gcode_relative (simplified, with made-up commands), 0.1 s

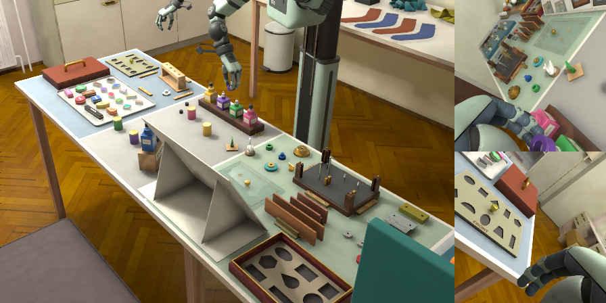R 473 -487 116, 9 -2 -100, 99 -8 9, 24, tips 12 21 105, 20 57 106, 5 58 106, -8 34 55. L 479 281 145, 1 0 -100, 19 -98 0, 17, tips 12 -25 104, 20 -54 105, 6 -54 105, -8 -36 47. Base. Camera 1173 1754 942, -35 -75 -56, -91 42 0

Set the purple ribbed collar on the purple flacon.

T1 G91 G1 X0.0 Y0.0 Z0.0 A0.0 B0.0 C0.0 S24.6
T2 G91 G1 X-0.4 Y-14.9 Z-2.2 A0.2 B0.0 C3.5 S2.1
